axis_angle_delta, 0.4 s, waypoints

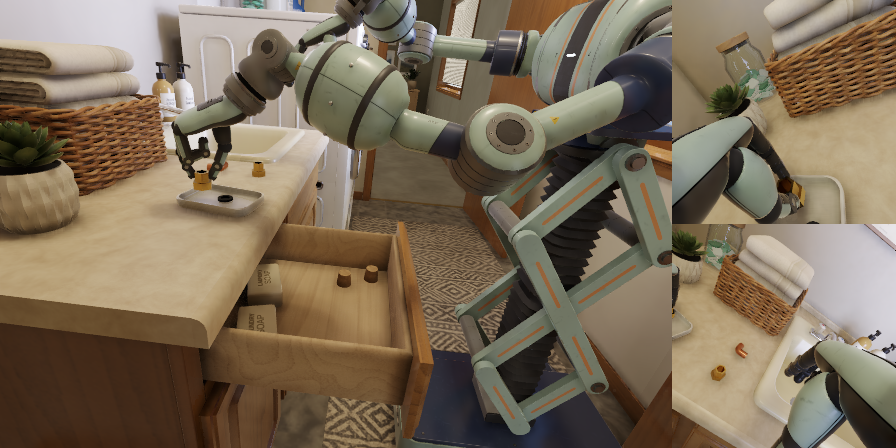R 633 -5 359, 0 0 -100, 100 0 0, 96, tips 15 -12 123, 21 106 124, 4 106 125, -13 107 122. L 774 275 225, 15 -12 -98, -94 -34 -10, 7, tips 15 -32 124, 16 -62 125, 7 -45 63, -10 -43 55. Camera 511 805 403, 6 -90 -42, -99 -10 7

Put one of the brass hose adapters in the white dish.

right position: 0.0 0.0 0.0
left position: 0.1 0.0 -2.5; rotation: -0.61 -0.26 0.75 0.6; gripper: 0.0; thumb: 0.1 -1.4 -0.4; index: 0.2 1.3 -0.4; middle: 0.0 0.0 0.0; ring: 0.0 0.0 0.0
